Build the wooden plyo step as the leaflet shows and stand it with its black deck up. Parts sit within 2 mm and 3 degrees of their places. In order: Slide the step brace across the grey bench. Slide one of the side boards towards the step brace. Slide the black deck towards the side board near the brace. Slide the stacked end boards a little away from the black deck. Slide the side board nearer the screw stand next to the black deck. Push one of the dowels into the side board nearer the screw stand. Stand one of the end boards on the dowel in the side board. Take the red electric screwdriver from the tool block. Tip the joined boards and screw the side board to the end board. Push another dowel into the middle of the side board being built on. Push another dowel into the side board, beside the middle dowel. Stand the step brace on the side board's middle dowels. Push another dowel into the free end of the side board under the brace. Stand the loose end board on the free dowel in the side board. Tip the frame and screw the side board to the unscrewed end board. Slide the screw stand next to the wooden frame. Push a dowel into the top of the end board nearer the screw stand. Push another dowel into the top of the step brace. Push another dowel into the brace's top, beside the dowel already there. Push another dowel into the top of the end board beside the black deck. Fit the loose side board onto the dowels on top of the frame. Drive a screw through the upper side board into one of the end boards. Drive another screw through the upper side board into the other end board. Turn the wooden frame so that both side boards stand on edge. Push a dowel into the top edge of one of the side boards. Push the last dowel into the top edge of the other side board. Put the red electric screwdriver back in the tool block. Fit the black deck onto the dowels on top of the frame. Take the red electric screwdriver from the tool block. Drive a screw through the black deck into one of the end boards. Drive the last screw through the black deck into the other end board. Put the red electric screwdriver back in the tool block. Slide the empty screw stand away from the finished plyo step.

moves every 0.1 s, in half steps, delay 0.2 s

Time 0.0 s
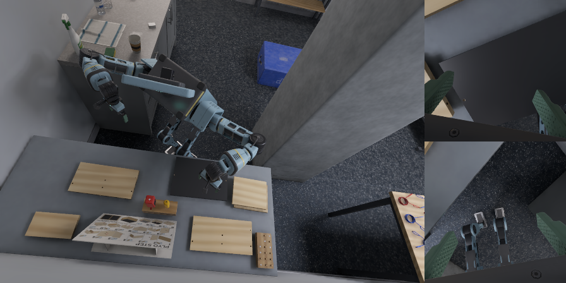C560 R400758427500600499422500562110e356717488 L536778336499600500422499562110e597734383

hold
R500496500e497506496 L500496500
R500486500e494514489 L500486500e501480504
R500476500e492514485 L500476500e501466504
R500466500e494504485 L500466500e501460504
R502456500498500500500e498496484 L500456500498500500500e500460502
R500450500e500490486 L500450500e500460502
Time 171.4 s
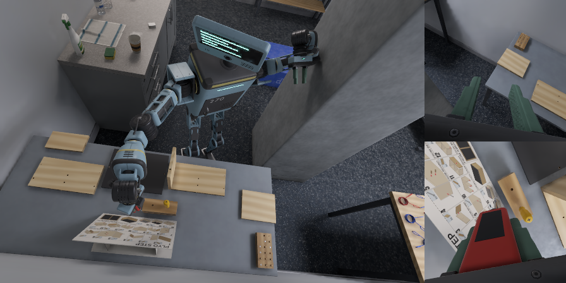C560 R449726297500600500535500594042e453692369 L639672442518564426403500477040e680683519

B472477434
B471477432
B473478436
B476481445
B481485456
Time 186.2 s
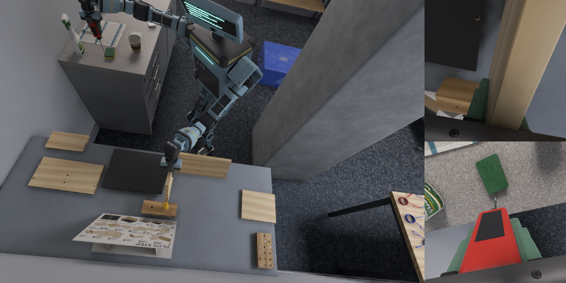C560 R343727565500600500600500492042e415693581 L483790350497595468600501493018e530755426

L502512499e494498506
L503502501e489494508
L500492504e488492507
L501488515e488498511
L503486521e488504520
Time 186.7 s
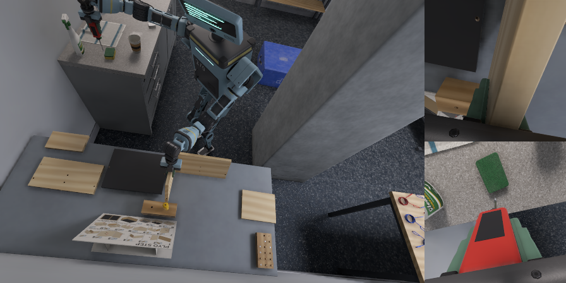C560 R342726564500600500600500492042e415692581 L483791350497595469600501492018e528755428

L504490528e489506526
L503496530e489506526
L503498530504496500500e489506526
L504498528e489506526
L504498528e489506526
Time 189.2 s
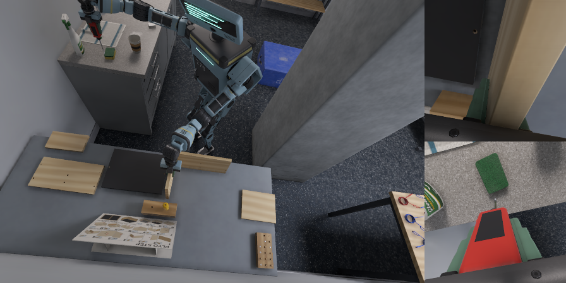C560 R343727564500600500600500492042e415693581 L482795352498597478600500492018e521750430

hold
L499524494488500500500
L501524493493500499500e501508511
L501520493497498499500e497500506
L501514493500498500500e496494502
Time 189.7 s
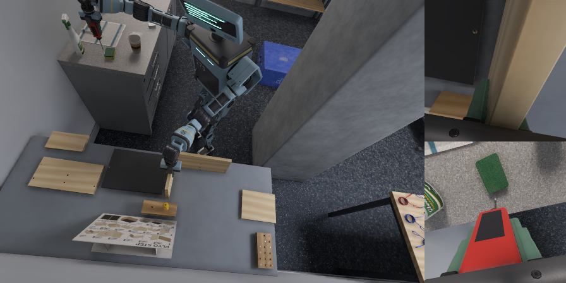C560 R343727564500600500600500492042e415693581 L482796352498598479600500492018e521750430

L502510495503498501500e495490496
L501504497504498500500e497486495
Le500492496
hold
hold
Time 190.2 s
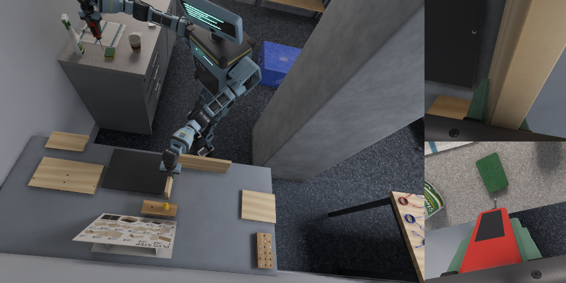C560 R343726564500600500600500492042e415692582 L482797350499599484600500493018e520745426

hold
hold
Re501492502
hold
Re502486504
Re504482503
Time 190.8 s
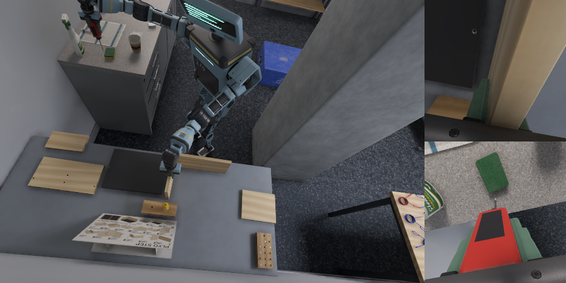C560 R342726564500600500600500492042e415691582 L482797350499599484600500493018e520745426

hold
Re503484501
hold
Re503484501
hold
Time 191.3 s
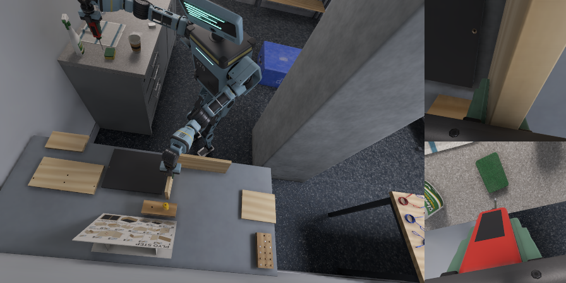C560 R343727564500600500600500492042e416688582 L482797350499599484600500493018e520745426

Re504484498
R503502494
R509506475495498498500
R519518451488496495500e501502506
R527524428483496493500
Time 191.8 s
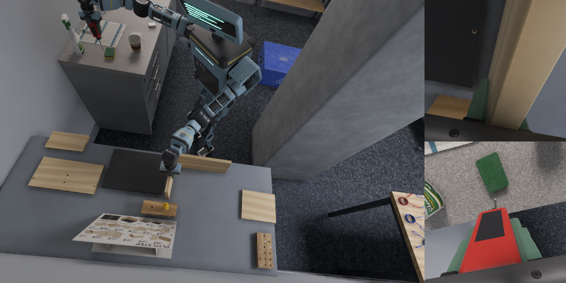C560 R343727562500600499600500492042e416685583 L482797350498599484600500493018e520745426

R538530415480494493500
R547534411481494490500
R551534413480494488500
R554536416480492488500
R557538417478492489500
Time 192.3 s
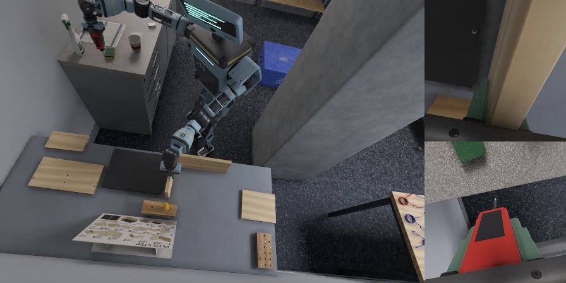C560 R351734544507599485600493497042e416688585 L482797350498599484600500493018e520744426

R561536419478492489500
R562536421478494489500
R561536424479494491500
R564536424479494491500
R564536424477494492500
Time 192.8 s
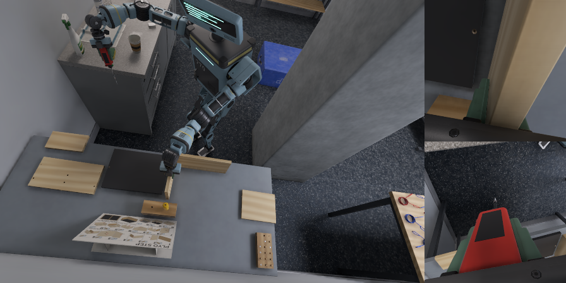C560 R368746518519592466598482507042e416696588 L482797350498599484600500493018e520744426

R565538423476494493500e498522501
R567536427476496493500e500522500
R568534429475498496500e500528500
R569530430473498496500e500528500
R571536434475498496500e499532498
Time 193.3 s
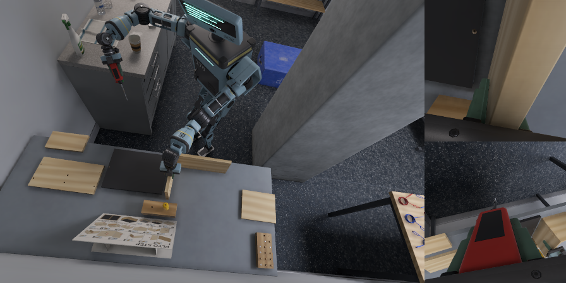C560 R384756499527582450596478516042e415701588 L482797350498599484600500493018e520745426

R571534434474500498500e500532496 L500498500500500500500
R576530434472502499500e502534495
R577528437472502499500e502536495
R579530441472504499500e501538490
R579528444473506501500e503540489
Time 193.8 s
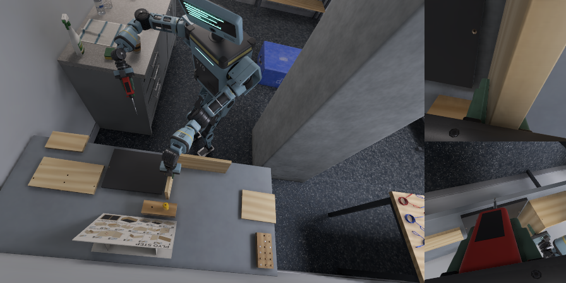C560 R404765481529567432596480521042e415710587 L482797350498599484600500493018e520744426

R582524446471506502500e505540484
R587526450471506502500
R587526455471508502500
R590524456474508503500
R589522458474508503500
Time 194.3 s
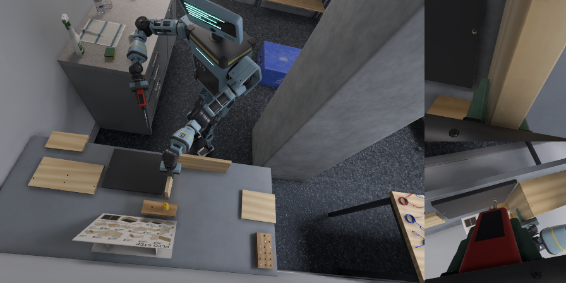C560 R428775464524546415597486520042e417723582 L482797350498599484600500493018e520744426

R588522461476510502500e510544451
R590524465477512503500e514554447
R592522464477512503500e521562443
R588524466479514503500e532568442
R588518466480514504500
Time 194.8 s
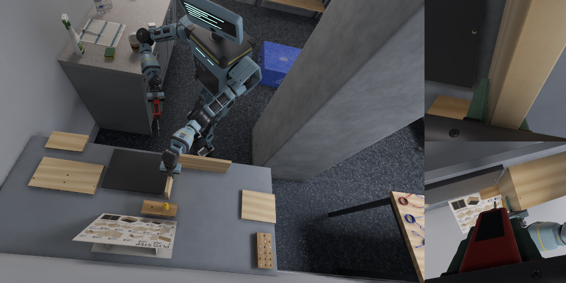C560 R450781453516527405599492514042e419732570 L482797350498599484600500493018e520744426

R592518468481516503500
R592516473481518503500
R589510472482518505500
R578504464485516506500e569560442
R561500458489514504500e562544443
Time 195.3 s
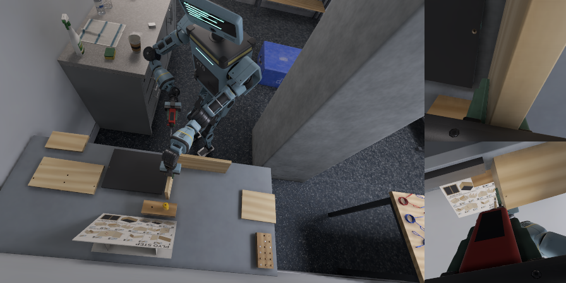C560 R478788443499508400600498499042e436757552 L482797350498599484600500493018e520744426

R531500456494508501500e541522455
R507500462e520502469
R498498480e505496484
hold
hold
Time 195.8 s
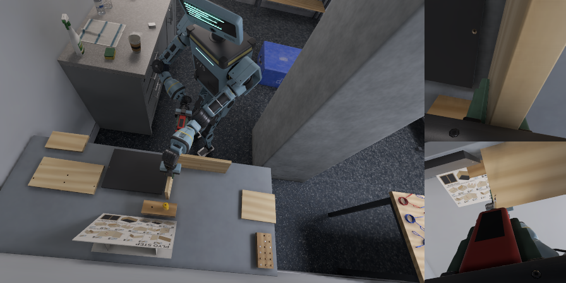C560 R488788433491500400600500491042e445762541 L482797350498599485600500493018e520744426

R500498500498500501500
hold
hold
R497498486
R494498469
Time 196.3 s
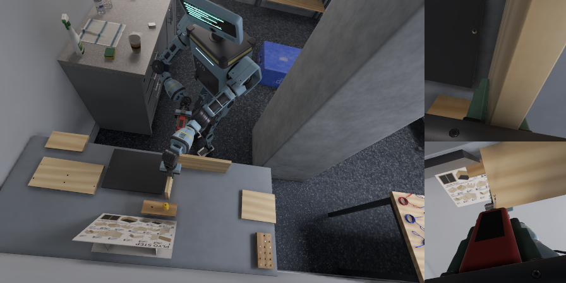C560 R488788432491500400600500491042e445763541 L482797350498599485600500493018e520744426

R495496466
R496498472
R497498479
R498498483
R499500485
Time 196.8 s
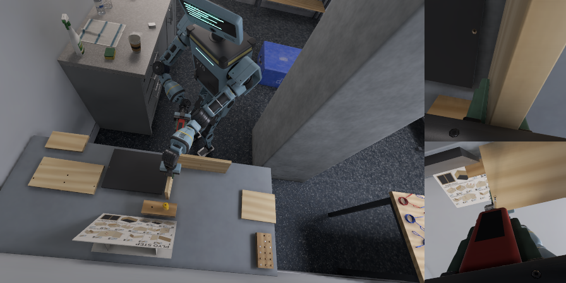C560 R487788425491500400600500491042e447762536 L482797350498599485600500493018e520744426

R499498482
R499498482
R498498483
R499500489
R501498497
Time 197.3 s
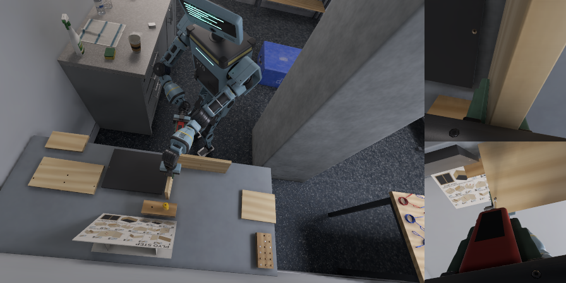C560 R487788420491500400600500491042e449761533 L482797350498599485600501493018e520744426

hold
hold
R500500496 L501498506
R500500491 L501498511
R499498489 L500500513
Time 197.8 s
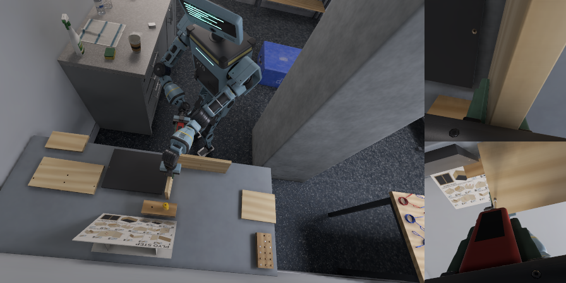C560 R486788419491500400600500491042e450761532 L482797350498599485600501493018e520745426

R499496489 L501500515
hold
R498496488
L497502515
R499494485
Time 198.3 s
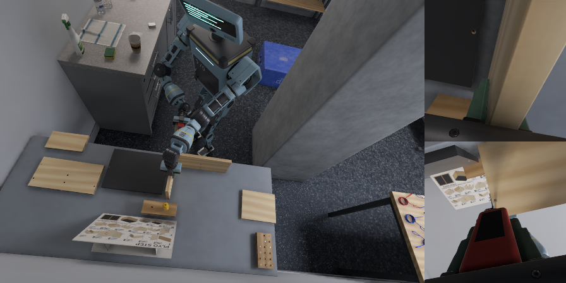C560 R487789418491500400600500491042e450761532 L483797351498599483600501493018e520746428

hold
hold
hold
R497494486
hold
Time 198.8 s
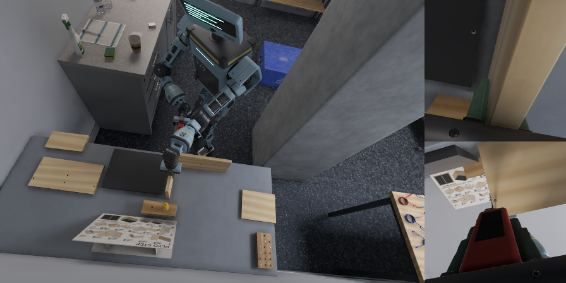C560 R487789418491500400600500491042e450761531 L483797351498599483600501493018e520746428

R499496485
R499496485
hold
hold
hold
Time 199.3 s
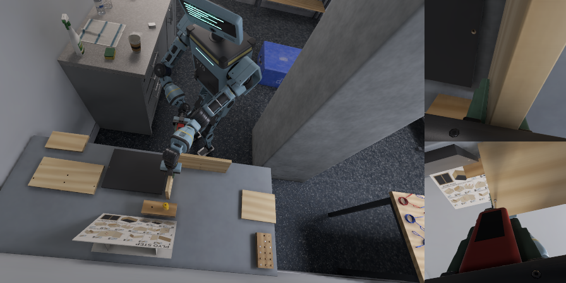C560 R487789418491500400600500491042e451761531 L483797351498599483600501493018e520746428

hold
hold
hold
hold
hold
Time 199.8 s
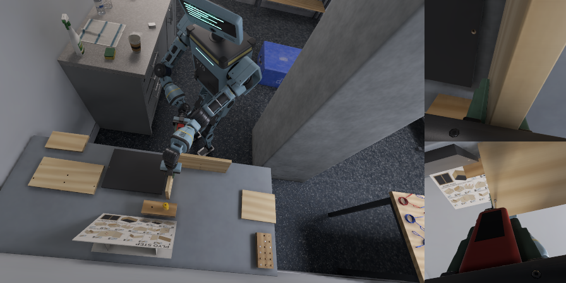C560 R487789417491500400600500491042e451761531 L483797351498599483600501493018e520746428

hold
hold
hold
hold
hold
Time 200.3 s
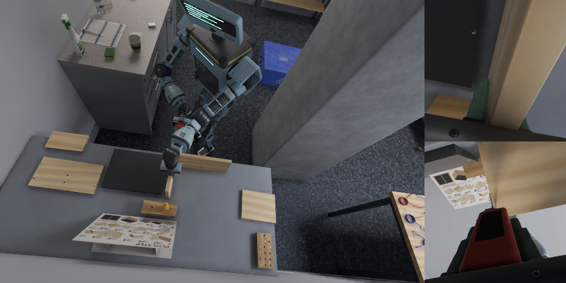C560 R487789417491500400600500491042e451761531 L483797351498599483600500493018e520746428

hold
R499496489
hold
R498496488
hold
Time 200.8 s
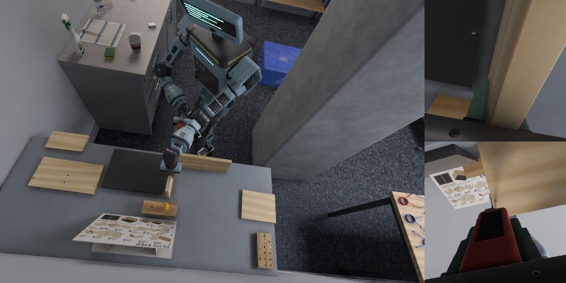C560 R486789417491500400600500491042e451761531 L483797351498599483600500493018e520746428

hold
R498496488
R499496485
hold
hold
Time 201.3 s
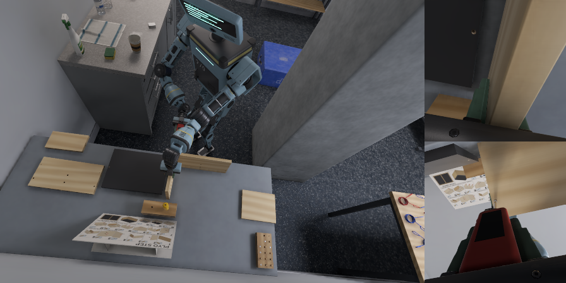C560 R486789417491500400600501491042e451761531 L483797351498599483600500493018e520746428

hold
R499494485
hold
R498496483
hold
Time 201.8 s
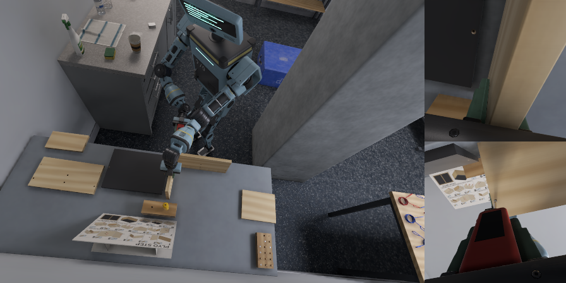C560 R487789417490500400600501490042e451761530 L483797351498599483600500493018e520746428

hold
hold
R498494483
hold
hold
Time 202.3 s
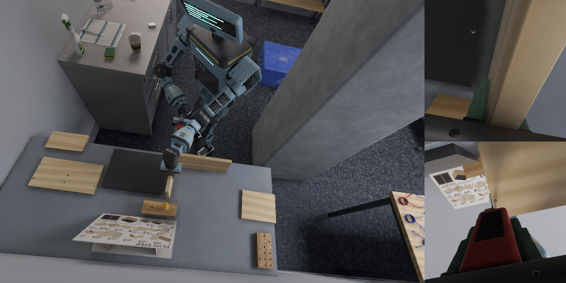C560 R486789416491499400600501491042e451761530 L483797351499599483600500493018e520746428

R498496483
R498496483
hold
R498494483
hold
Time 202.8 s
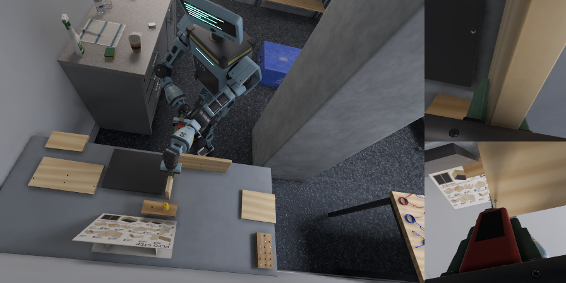C560 R486789416491499400600501491042e451761530 L483797351499599483600500493018e520745427

R497496481
hold
hold
R497494481 L496502518
hold
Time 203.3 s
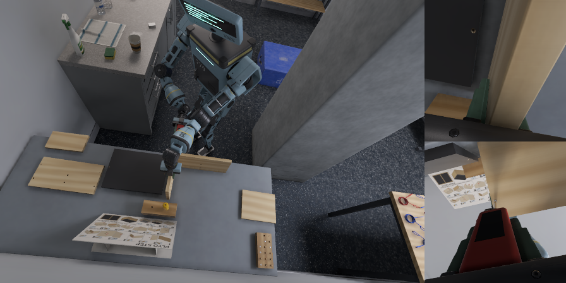C560 R486789415491499400600501491042e452761529 L483797350499599483600500494018e520745427

R497494481
hold
R498496480
hold
R498494480
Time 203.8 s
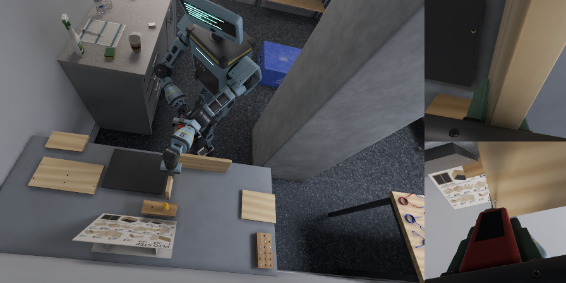C560 R486789415491500400600501491042e452761529 L483797350499599483600500494018e520745427

R497494481
hold
hold
hold
hold
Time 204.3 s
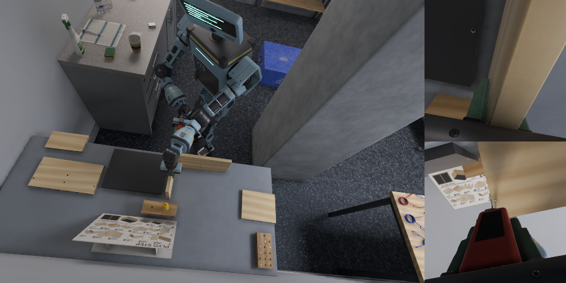C560 R486789415491499400600501491042e452761529 L483797350499599483600500494018e520745427

hold
hold
R497494481
hold
hold
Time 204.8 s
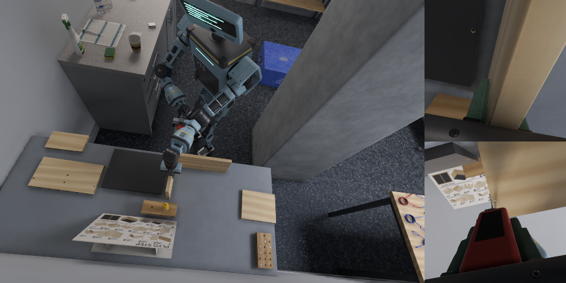C560 R486789415491499400600502491042e452761529 L483797350499599483600500494018e520745427

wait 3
R498496480
hold
R497494481
R497494481
hold
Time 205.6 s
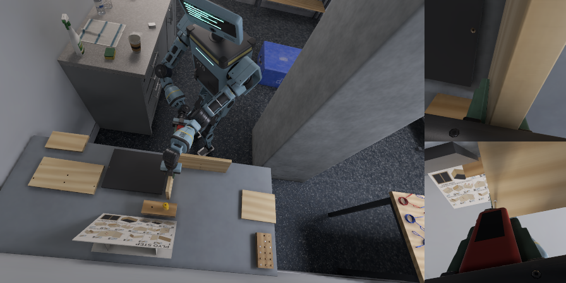C560 R486789415491499400600502491042e452761529 L483797350499599483600500494018e520745427

hold
R497494490 L495502512
R498494501 L495502507
R500496512e490496503 L496500502
R502496524 L498498496
R502498542
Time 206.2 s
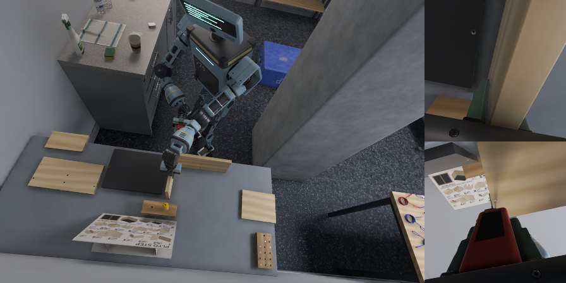C560 R486788415491500400600500491042e451761529 L483797351499599485600500493018e520745427

R503498551
R503498546
R504498537
R504500520
hold
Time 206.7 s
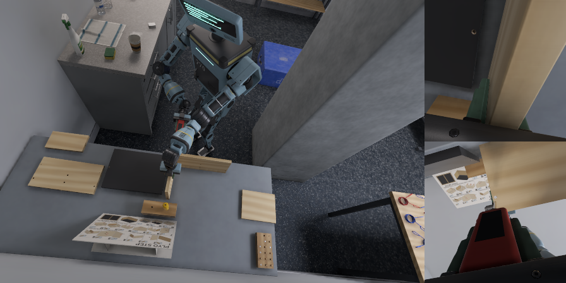C560 R487788426491500400600500491042e446762538 L482797350499599485600500493018e520745426

hold
hold
hold
R499498498
hold
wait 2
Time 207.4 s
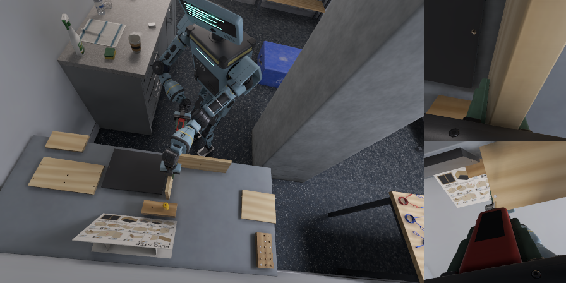C560 R487788428491500400600500491042e446762538 L482797350499599485600500493018e520744426

R488476495499504498500
R475452488498506496500
R466430484496510497500e477474492
R464416483496512497500e474468487
R467404481495510496500e474464485
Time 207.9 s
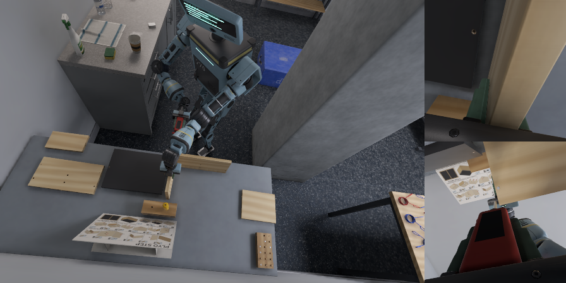C560 R483779426486499401599498486042e443759537 L482797350499599485600500493018e520744426

R474400482495506496500
R483398486496504497500
R491404491498502496500
R495438496 Le506506499
R499480498 Le514512492
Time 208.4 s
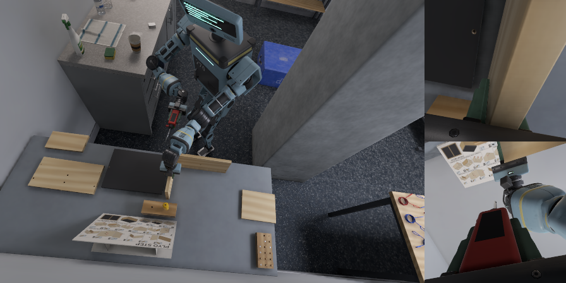C560 R477752422480497402598494480042e437749533 L482797350499599485600500493018e520744426

Le518514490
L500500500e518512490
R500496500 Le519512492
R504464500 L500490509489500501500e518534517
R510422501501498502500 L501474522476500502500e515560549
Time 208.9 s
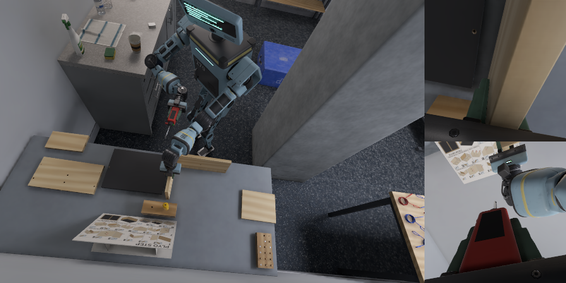C560 R477749421480497402598494480042e436748532 L482797350498599485600500493018e523747424

R518398508504494503500e474436478 L500466534465500503500e514570572
R525398516504492503500e475432479 L500464538463500504500
R529404520502490504500e481436481 L501466543463500504500
R532412521503490505500 L502468545463500504500
R528428521501492506500 L503472546464500506500
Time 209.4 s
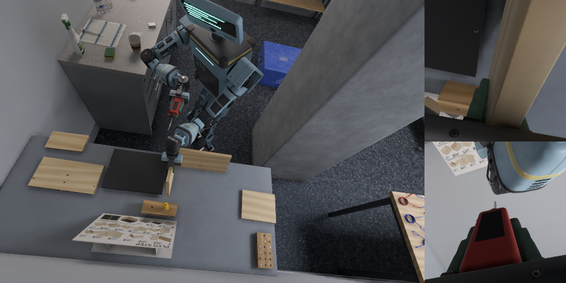C560 R482725424486499401599496486042e431733527 L483789359497590457600500493018e529763440

R522448520501494506500 L503476546464500506500
R513470511 L502480549466502505500
L502486549466502505500
L503490548467502507500e554536553
L503494551467502507500e566536537
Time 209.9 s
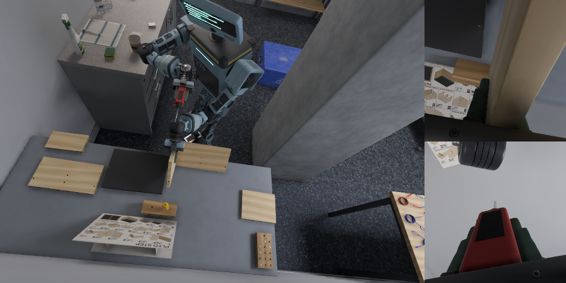C560 R487713428490500400600500490042e429724524 L484783371495570428600500493018e538776459

R500498500500498500500 L504498553467502507500e567530534
R500498500 L504500553469504506500e564524529
L503504551471504505500e567520514
L504506550472504506500e560516510
L504508550472504506500
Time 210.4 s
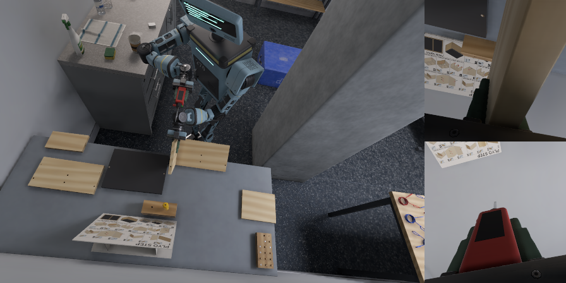C560 R487713428491500400600500491042e429724525 L486782385494540409600501493018e555783467

L504510550469504506500
L503514548469502506500
L503516546469502506500
L500514512476502506500e515502499
L494510469482504505500e501500477
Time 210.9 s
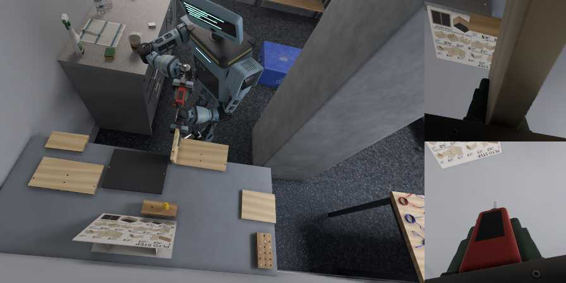C560 R487713428491500400600500491042e429724525 L487785399492507401600501492018e566785471

L492508431486504503500
L491506409490502503500
L494504405492500502500
L493504413492500502500
L493508438490500503500
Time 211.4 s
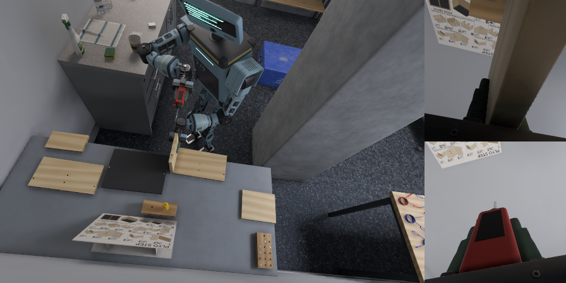C560 R487713428491500400600500491042e429724525 L485788381491492401600501491018e563784459

L498508467489500504500
L499508489492500502500
hold
hold
hold
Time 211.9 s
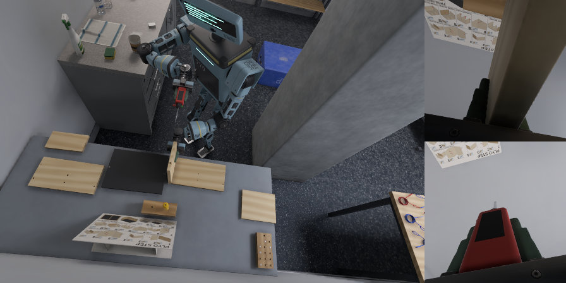C560 R487713428491500400600500491042e429724525 L484790372491484402600501491018e559782452

hold
L501502502499502503522
hold
hold
hold
L501502506
